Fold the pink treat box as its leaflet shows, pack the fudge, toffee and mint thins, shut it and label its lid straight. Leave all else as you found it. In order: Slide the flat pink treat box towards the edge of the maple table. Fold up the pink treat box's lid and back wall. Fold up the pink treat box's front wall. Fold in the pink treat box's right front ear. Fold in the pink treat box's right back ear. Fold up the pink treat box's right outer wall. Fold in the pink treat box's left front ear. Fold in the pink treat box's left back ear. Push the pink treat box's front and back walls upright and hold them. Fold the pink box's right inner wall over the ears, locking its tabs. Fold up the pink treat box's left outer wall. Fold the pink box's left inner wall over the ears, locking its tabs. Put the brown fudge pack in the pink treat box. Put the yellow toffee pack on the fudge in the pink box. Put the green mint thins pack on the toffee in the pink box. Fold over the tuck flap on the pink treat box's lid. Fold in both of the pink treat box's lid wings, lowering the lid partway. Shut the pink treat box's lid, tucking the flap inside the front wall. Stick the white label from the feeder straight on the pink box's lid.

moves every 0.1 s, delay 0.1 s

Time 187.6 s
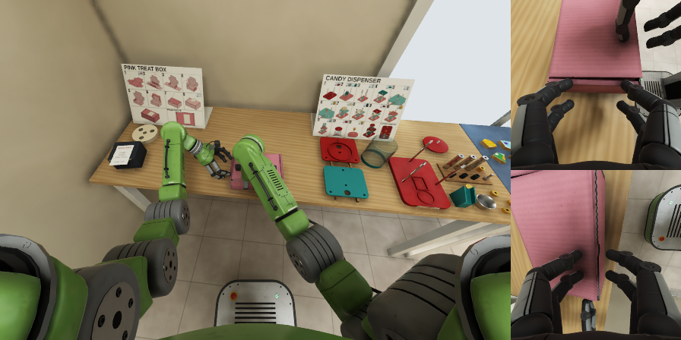C555 R496669353501597523497523403034t518473646i518523646m482523645r482472646e532618272 L468673372562578500499501400070t518544646i518458646m482457646r482543647e441628296 E500555

R500508497r500494500 Lt500501500
Li500491501
R501501500
Rr500498501 Lt500501501i500490501
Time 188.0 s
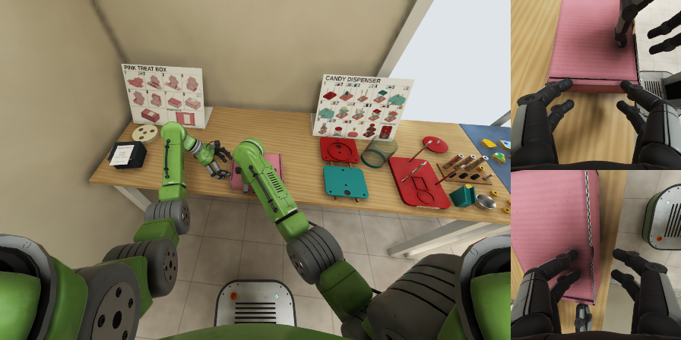C555 R496672352501598522497522402050t518467647i518533647m482532647r482466646e532619272 L468673372562578500499501400070t518543646i518458646m482457646r482543647e441628296 E500555

Rt500501500i500499500m500499500r500497501 Lt500500501i500493501m500501500r500499500
R503489506499500500500t500505500i500495500m500494500r500504501 L496496498t500494500i500504500m500506500r500494500
R507471514497500500500 L486482497t500488500i500511500m500512500r500488500
R512461525495500500500t500506500i500495500m500494500r500505500 L472476496503498503500t500488500i500511500m500512500r500488500
R518465535494500500500t500506500i500495500m500494500r500506500 L458483493509496506500t500488500i500512500m500512500r500488500
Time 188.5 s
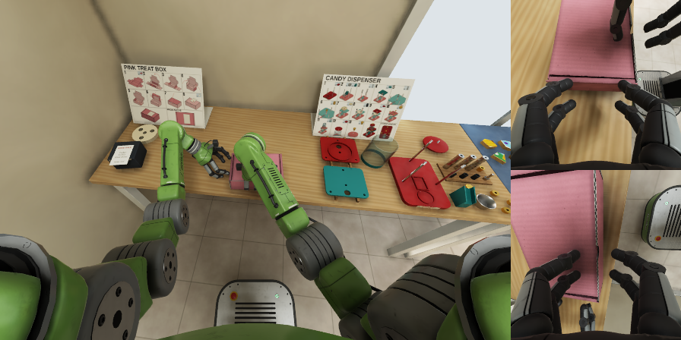C555 R497667354501598520497520402043t518471647i518530647m482528647r482468647e532616274 L465670371562579499499500400061t518537647i518461647m482463647r482537647e440627296 E500555

R521471542493500500500t500506500i500495500m500494500r500506500 L450492491513495508500t500488500i500512500m500512500r500488500
R522473544492500500500t500506500i500495500m500494500r500506500 L447494492515494509500t500494500i500512500m500505500r500495500
R522474545492500500500t500506500i500495500m500494500r500506500 L448495493515494509500t500496500i500506500m500505500r500495500
R523474545492500501500t500506500i500495500m500494500r500506500e501461555 L449495493514494509500t500496499i500505499m500505499r500495499e494506489
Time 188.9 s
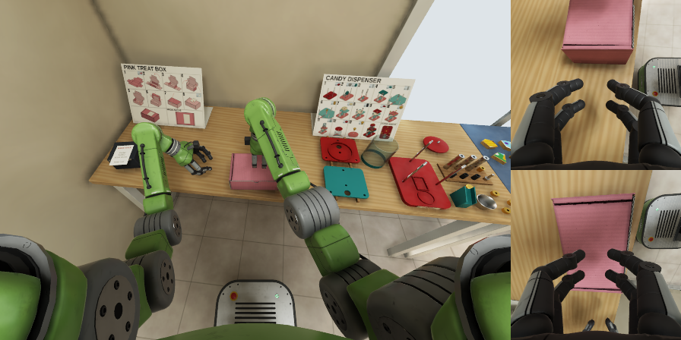C555 R505654371501600509497509400030t518478647i518524647m482521647r482474647e530602293 L445665369553583518505517402032t518523647i518475647m482476647r482524647e435631287 E500555

R518480533495500501500t500506500i500495500m500494500r500506500 L449495493514494509500t500489497i500512496m500514496r500486496
R509489515t500506500i500495500m500494500r500506500 L449495493515494509500t500498499i500504499m500503499r500497499
Rt500506500i500495500m500494500r500506500 L450496491514494509500t500503501i500498501m500497501r500503501
R500498497t500506500i500495500m500494500r500506500 L449494491514494509500
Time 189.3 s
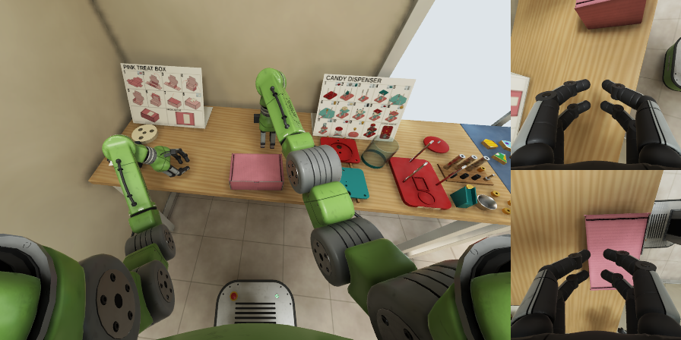C556 R512647384500600500497500400016t518486647i518518647m482514647r482481647e531590308 L422663367540583539510538408015t518516645i518485645m482485644r482515644e431635276 E500555

Rt500506500i500495500m500494500r500506500 L448494492515494509500
Rt500506500i500495500m500494500r500506500 L448496494515493509500
Ri500495500m500495500r500506500 L450497494514493509500
Ri500495500r500506500 L450496494514494509500
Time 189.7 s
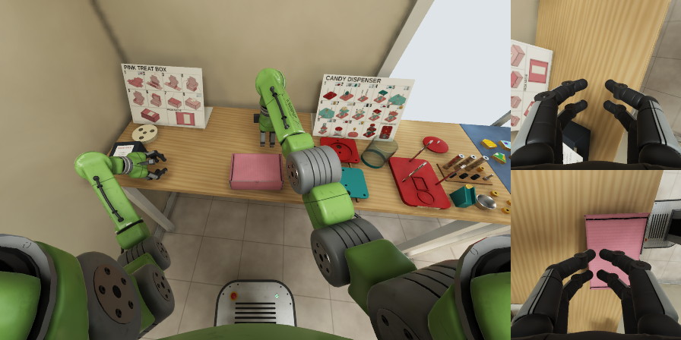C555 R512646384500600501497501400003t518494647i518512647m482507647r482488647e531590309 L399661365526576559512558420025t518521647i518480647m482479646r482521646e428639270 E500555

Ri500494500r500506500 L450496494515494509500
Ri500494499r500505499 L450496493515493509500
Rt500505498i500494497m500493497r500507497 L449495493515493509500
Rt500504498i500497498m500495497r500505497 L449495493515493509500
